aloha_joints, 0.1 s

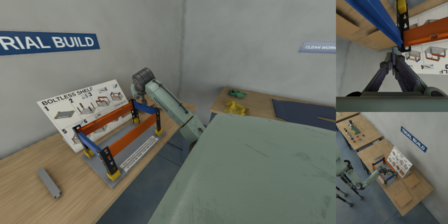R joints 94 88 -58 94 67 -77 25, 698 -498 217, 66 -39 -64, 50 86 0, 0. Torso joints 612. Base. Head -57 33. Camera 205 -75 512, 46 -70 -55, -84 -55 0
[1.640, 1.533, -1.016, 1.634, 1.169, -1.340, 0.439, 0.00, 0.612, 0.000, 0.000, 0.000, -0.993, 0.579]

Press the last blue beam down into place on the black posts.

[1.635, 1.547, -1.006, 1.621, 1.181, -1.354, 0.432, 0.04, 0.613, 0.000, 0.000, 0.000, -0.992, 0.580]
